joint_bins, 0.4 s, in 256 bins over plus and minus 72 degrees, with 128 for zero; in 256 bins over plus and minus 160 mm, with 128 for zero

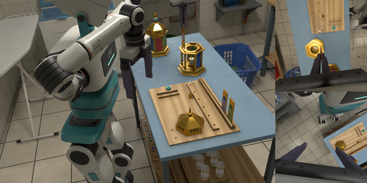R joints 155 48 -116 111 -43 100 -104, 320 -219 403, 0 0 -100, 32 95 0, 128. L joints 130 72 -110 80 -81 110 -59, 425 510 313, 1 0 -100, -92 -39 -1, 6. Torso joints 390. Base. Camera 534 -1049 982, -21 79 -58, 98 19 -10

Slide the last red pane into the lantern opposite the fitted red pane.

128 128 128 128 128 128 128 255 127 129 128 129 128 127 128 0 128 128 128 128
